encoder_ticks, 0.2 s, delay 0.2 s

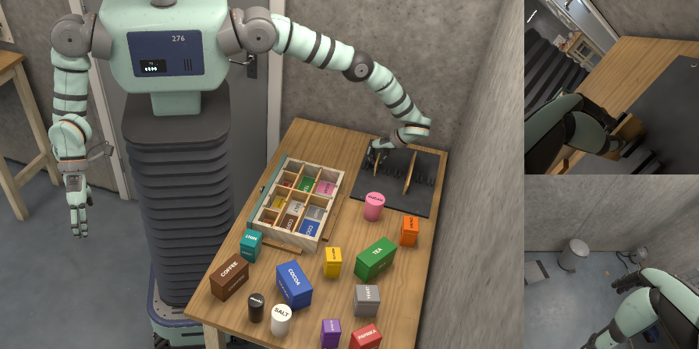R joints 18 13 -9 125 53 -129 66, 427 -192 265, 0 0 -100, 100 0 0, 81, tips 13 -10 103, 18 89 104, 3 90 105. L joints 5 74 -80 34 -55 93 -36, 21 648 39, 1 0 -100, 44 90 0, 2, tips 13 -32 105, 17 -47 106, 3 -47 106. Torso joints 410. Base. Camera 1251 149 1136, -73 6 -68, 8 100 1
2252,2200,1943,3468,2656,576,2800,81,13,-10,103,18,89,104,3,90,105,2099,2893,1135,2440,1420,3101,1639,2,13,-32,105,17,-47,106,3,-47,106,410,0,0,2048

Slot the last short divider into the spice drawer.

2252,2200,1944,3469,2657,576,2800,81,13,-10,103,18,89,104,3,90,105,2092,2931,1141,2495,1428,3082,1657,0,14,-43,102,17,-41,104,3,-42,104,410,0,0,2048
